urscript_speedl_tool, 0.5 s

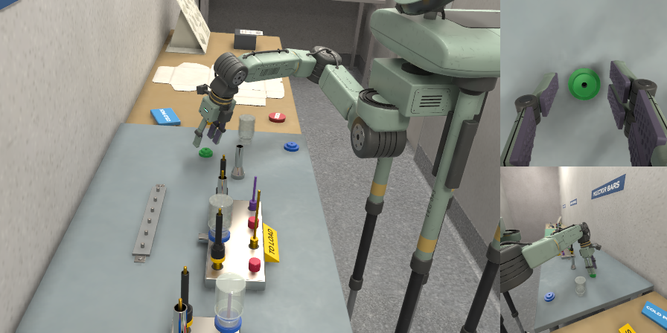R -79 663 1389, -25 94 25, 70 0 72, 53. Base. Camera 715, 3 47 88, 100 -7 0

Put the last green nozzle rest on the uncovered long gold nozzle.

speedl(in_tool([-0.019, 0.002, 0.047, 0.00, 0.00, 0.00]), a=5)
rq_move(142)
set_base([0.000, 0.000, 0.000])
